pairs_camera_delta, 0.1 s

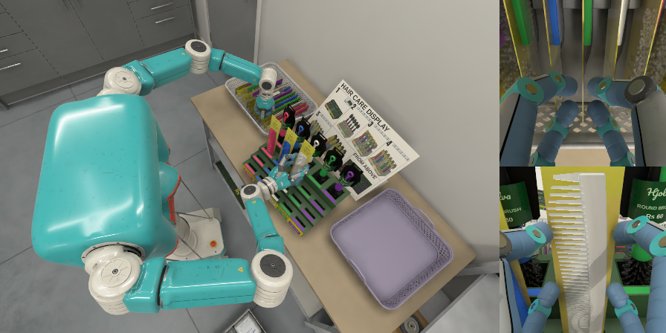R 176 -6 875, 78 -51 35, 37 84 39, 63, tips 0 -38 123, 38 0 123, 0 39 123, -38 0 123. L 67 -253 1179, -4 47 88, 98 19 -6, 15, tips 0 15 123, 15 0 123, 0 -14 123, -15 0 123. Base. Camera 981, 4 -46 -89

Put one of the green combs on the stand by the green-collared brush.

R: position x=+0 y=+1 z=+0 rotation rx=-0.1 ry=-0.1 rz=+0.0 grip=-15 thumb thumb_x=+0 thumb_y=+22 thumb_z=-7 index index_x=-32 index_y=+0 index_z=-12 middle middle_x=+0 middle_y=-32 middle_z=-12 ring ring_x=+31 ring_y=+0 ring_z=-12 | L: position x=-1 y=+3 z=+3 grip=+1 thumb thumb_x=+0 thumb_y=+0 thumb_z=+0 index index_x=-1 index_y=+0 index_z=-1 middle middle_x=+0 middle_y=+0 middle_z=-1 ring ring_x=+0 ring_y=+0 ring_z=+0 | base forward=+0 left=+0 turn_left=+0.0
